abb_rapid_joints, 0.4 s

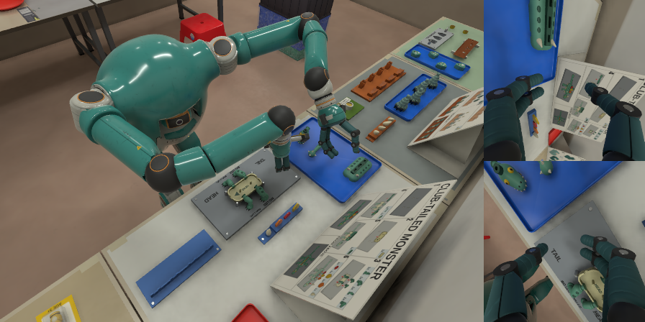R joints 122 25 -66 77 100 -86 113, 478 148 85, -11 28 -95, 82 -51 -25, 50, tips 0 -34 146, 12 33 147, -12 33 147. L joints 100 97 -62 122 -118 53 68, 614 289 130, 75 -12 -65, 66 10 75, 64, tips 0 41 145, 12 -40 146, -12 -40 146. Torso joints 333. Base. Camera 795 -324 777, -44 42 -79, 67 74 3
T_ROB_R: MoveAbsJ [122.4,25.5,-65.6,77.5,100.0,-85.6,112.5], vmax, fine, tool0;
T_ROB_R: g_MoveTo 49.7;
T_ROB_R: Set_thumb [0.0,-34.2,145.9];
T_ROB_R: Set_index [11.5,32.6,147.0];
T_ROB_R: Set_middle [-11.5,32.6,147.1];
T_ROB_L: MoveAbsJ [99.7,97.1,-62.2,121.7,-118.1,52.9,67.5], vmax, fine, tool0;
T_ROB_L: g_MoveTo 63.7;
T_ROB_L: Set_thumb [0.0,40.8,144.9];
T_ROB_L: Set_index [11.5,-40.1,146.2];
T_ROB_L: Set_middle [-11.5,-40.0,146.1];
Set_torso [333.3];
Set_base [0.0,0.0,0.0];

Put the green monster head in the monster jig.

T_ROB_R: MoveAbsJ [118.2,16.9,-60.6,71.1,98.7,-74.5,85.6], vmax, fine, tool0;
T_ROB_R: g_MoveTo 49.5;
T_ROB_R: Set_thumb [0.0,-33.9,145.8];
T_ROB_R: Set_index [11.5,32.6,146.9];
T_ROB_R: Set_middle [-11.5,31.8,147.0];
T_ROB_L: MoveAbsJ [100.1,97.4,-61.9,121.7,-117.6,53.1,67.2], vmax, fine, tool0;
T_ROB_L: g_MoveTo 64.0;
T_ROB_L: Set_thumb [0.0,41.0,144.9];
T_ROB_L: Set_index [11.5,-40.1,146.1];
Set_torso [330.8];
